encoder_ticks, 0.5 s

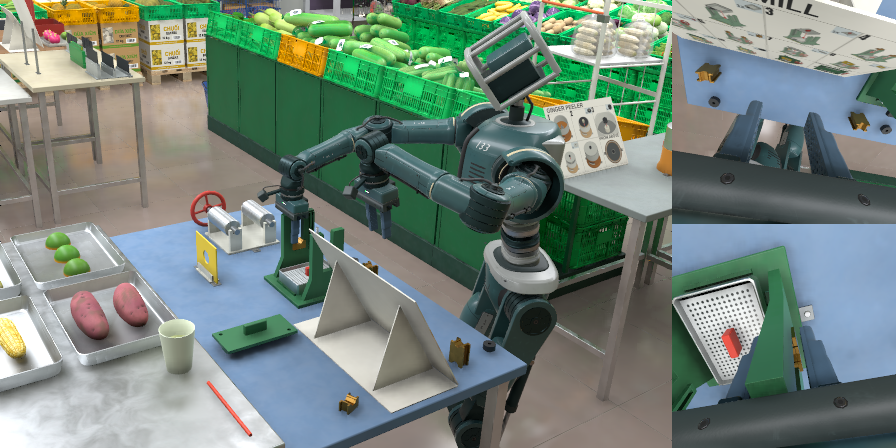R joints 88 8 -103 47 -82 78 8, 607 -89 977, 1 0 -100, 50 -86 0, 31. L joints 108 60 -92 107 -67 102 81, 394 265 1161, -14 -9 -99, 52 -86 0, 42. Torso joints 480. Base. Camera 575 1844 1861, -5 -92 -40, -100 4 3
3050,2144,872,2581,1111,2936,2136,31,3280,2734,999,3269,1281,3208,2969,42,480,0,0,2048

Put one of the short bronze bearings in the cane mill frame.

3072,2150,880,2593,1119,2957,2141,31,3280,2734,999,3269,1281,3208,2970,42,480,0,0,2048
